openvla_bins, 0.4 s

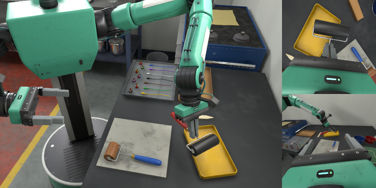R -222 33 642, 98 4 21, 14 58 -80, 110. L 187 141 806, 16 93 34, -87 30 -40, 4. Camera 723, 0 -76 -64

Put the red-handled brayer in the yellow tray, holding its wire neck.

128 128 128 128 128 128 255 168 149 122 128 172 163 0
